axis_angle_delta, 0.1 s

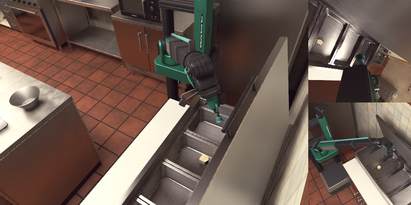R 749 616 503, 21 50 -84, 59 62 52, 40. Camera 1264 774 1121, -55 -46 -70, -56 82 -10

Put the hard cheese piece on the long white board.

position: -1.8 -1.4 -5.3; rotation: -0.20 0.08 -0.98 5.1
